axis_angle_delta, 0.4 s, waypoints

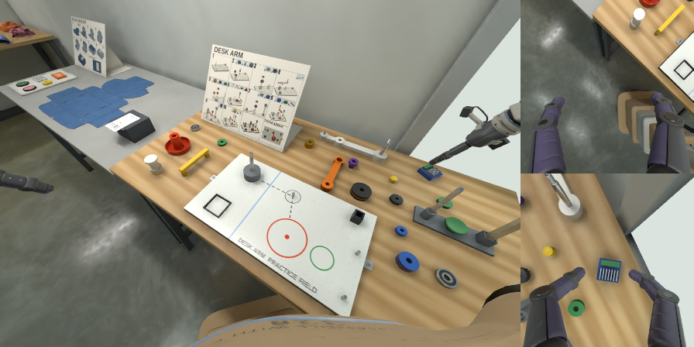R 399 -673 904, 29 7 -95, 26 -97 1, 66, tips 0 -42 146, 0 41 147. L 356 354 1079, 30 0 -96, 0 -100 0, 126, tips 0 75 146, 0 -74 147. Base. Head -13 49. Camera 100 -19 1321, 64 -14 -75, -22 -98 0

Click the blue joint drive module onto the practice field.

right position: -0.5 -0.7 -0.2; rotation: 0.21 0.11 -0.97 2.7; gripper: 6.6; thumb: 0.0 0.0 0.0; index: 0.0 0.0 0.0
left position: 0.0 0.0 0.0
base: 0.0 0.0 0.0
